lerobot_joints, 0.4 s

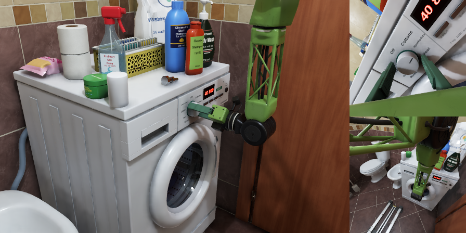R joints -3 89 93 -26 -92 39, 990 148 750, 88 47 1, 37 -68 -64, 64. Torso joints 866. Camera 106 640 1188, 82 -39 -42, -42 -91 1
{"j1.pos": -2.7, "j2.pos": 89.1, "j3.pos": 93.4, "j4.pos": -25.5, "j5.pos": -92.5, "j6.pos": 38.7, "grip.pos": 62, "t1.pos": 865.6}

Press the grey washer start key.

{"j1.pos": -2.6, "j2.pos": 89.0, "j3.pos": 93.9, "j4.pos": -25.6, "j5.pos": -92.9, "j6.pos": 38.5, "grip.pos": 65, "t1.pos": 865.6}
